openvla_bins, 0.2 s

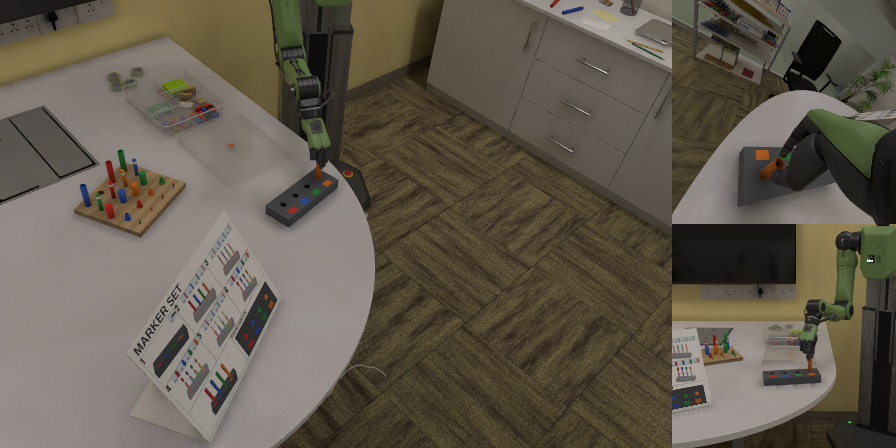R -50 -190 1817, -8 71 70, 34 68 -65, 12, tips 16 27 124, 16 63 126, 7 45 63, -10 43 56. Base. Camera 1247, 8 -71 -70

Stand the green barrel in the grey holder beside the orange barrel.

106 117 117 126 140 139 53 128 126 128 128 131 128 128 128 131 128 127 132 128 128 128
